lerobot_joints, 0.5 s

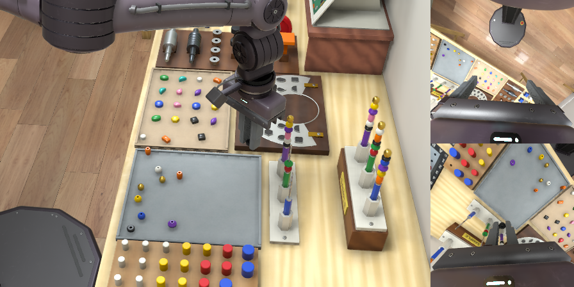R joints 100 64 -114 75 -76 8 81, 499 -478 167, 0 0 -100, -34 94 0, 14. L joints 156 7 -109 116 -46 53 -150, 304 -52 413, 0 0 -100, 0 100 0, 110. Torso joints 853. Base. Camera 86 -1170 922, 32 65 -69, 90 -43 2
{"right_j1.pos": 99.9, "right_j2.pos": 64.5, "right_j3.pos": -113.8, "right_j4.pos": 75.0, "right_j5.pos": -76.5, "right_j6.pos": 7.9, "right_j7.pos": 80.9, "right_grip.pos": 13, "left_j1.pos": 155.5, "left_j2.pos": 7.1, "left_j3.pos": -108.5, "left_j4.pos": 115.5, "left_j5.pos": -46.3, "left_j6.pos": 53.5, "left_j7.pos": -150.5, "left_grip.pos": 100, "t1.pos": 852.8, "forward.pos": 0.0, "left.pos": 0.0, "turn_left.pos": 0.0}

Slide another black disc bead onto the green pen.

{"right_j1.pos": 100.0, "right_j2.pos": 45.5, "right_j3.pos": -124.9, "right_j4.pos": 43.7, "right_j5.pos": -75.1, "right_j6.pos": 24.8, "right_j7.pos": 69.6, "right_grip.pos": 9, "left_j1.pos": 155.3, "left_j2.pos": 7.0, "left_j3.pos": -108.3, "left_j4.pos": 115.8, "left_j5.pos": -46.2, "left_j6.pos": 53.1, "left_j7.pos": -150.1, "left_grip.pos": 100, "t1.pos": 855.3, "forward.pos": -0.1, "left.pos": 0.0, "turn_left.pos": 0.0}
